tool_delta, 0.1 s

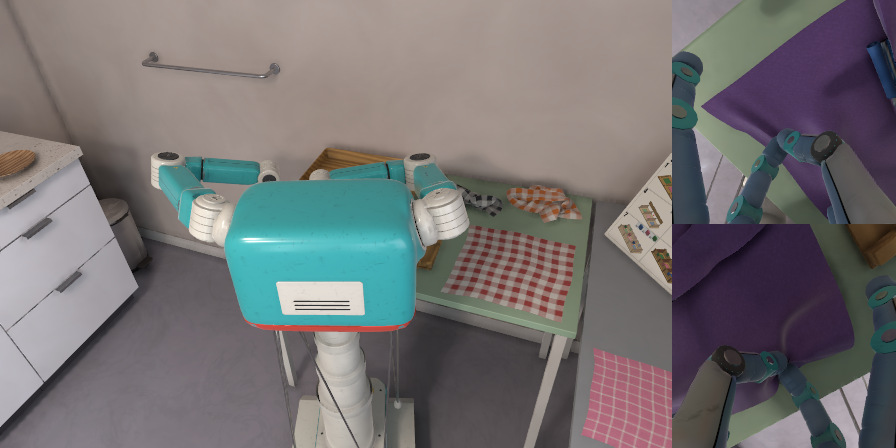R -116 1051 1235, 1 100 0, -31 0 -95, 0, tips 0 -7 119, 75 0 122, 0 4 118, -76 0 122. L -277 1049 1305, 1 100 -1, 21 1 98, 0, tips 0 3 122, 75 0 122, 0 -4 122, -80 0 121. Base. Camera 1095, -6 62 78, 100 9 0

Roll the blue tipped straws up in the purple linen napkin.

R500498496t500523480i500500500m500470470r500500500 L500502497500500500501t500483485i494500502m500526478r501500500
